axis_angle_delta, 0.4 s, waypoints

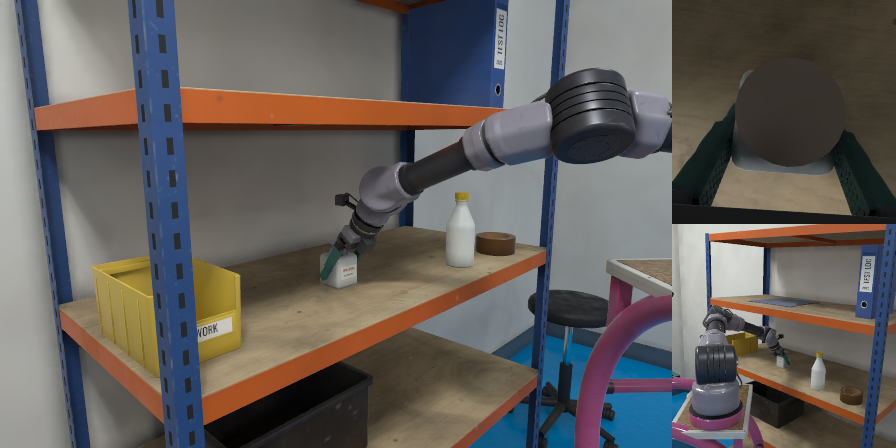R 501 705 32, 43 41 -81, 68 -73 0, 66. Camera -557 696 339, 98 1 -18, 1 -100 -1

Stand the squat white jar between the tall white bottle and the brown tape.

position: 0.0 0.0 0.9; rotation: -0.91 0.34 0.25 0.1; gripper: 6.0
